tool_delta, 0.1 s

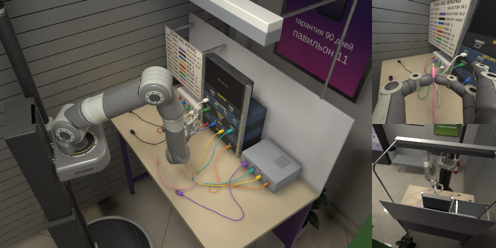R -43 1105 1184, -2 26 96, 100 -5 4, 2, tips 0 -15 158, 30 95 176, 0 11 161, -30 94 177. Camera 1338, 0 69 73, 100 0 0

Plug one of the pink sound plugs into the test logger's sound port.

R498539520480499504498t500509494i500499500m500485491r500501499
